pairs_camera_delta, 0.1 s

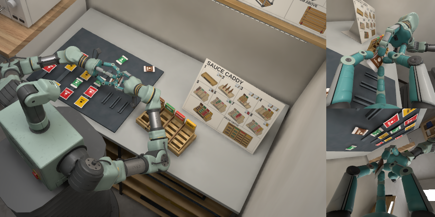R -206 -136 1733, -65 -35 68, -61 -29 -73, 13, tips 0 -16 147, 11 8 146, -11 8 146. L -229 -147 1741, 89 45 -8, -7 -3 -100, 39, tips 0 28 147, 24 -13 147, -24 -13 147. Base. Camera 1575, 9 -54 -84

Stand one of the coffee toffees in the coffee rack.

R: position x=+1 y=-2 z=-2 grip=-13 thumb thumb_x=+0 thumb_y=+6 thumb_z=-3 index index_x=-4 index_y=-4 index_z=-2 middle middle_x=+2 middle_y=-5 middle_z=-2 | L: position x=+1 y=-2 z=-2 rotation rx=+0.1 ry=-0.1 rz=+0.0 grip=+15 thumb thumb_x=+0 thumb_y=+17 thumb_z=+0 index index_x=-1 index_y=-10 index_z=-4 middle middle_x=+1 middle_y=-10 middle_z=-4 | base forward=+0 left=+0 turn_left=+0.0
